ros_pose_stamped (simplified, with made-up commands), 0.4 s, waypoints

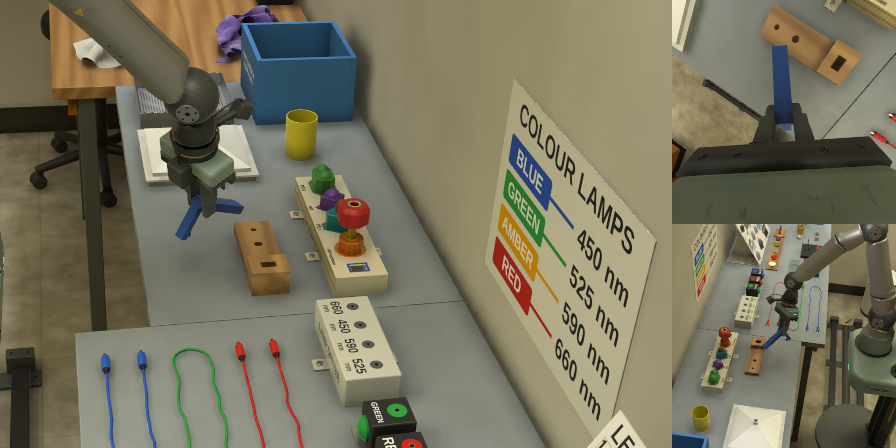R 441 70 143, 11 31 -95, 59 -78 -19, 21. Base. Camera 257 -1393 1002, 22 83 -52, 97 -22 6
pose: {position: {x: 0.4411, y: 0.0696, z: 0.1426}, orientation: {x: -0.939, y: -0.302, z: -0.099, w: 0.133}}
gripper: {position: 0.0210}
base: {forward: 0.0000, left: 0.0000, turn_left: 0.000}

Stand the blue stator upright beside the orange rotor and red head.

pose: {position: {x: 0.4701, y: 0.0650, z: 0.2012}, orientation: {x: -0.974, y: -0.100, z: -0.060, w: 0.195}}
gripper: {position: 0.0111}
base: {forward: 0.0000, left: -0.0001, turn_left: 0.000}
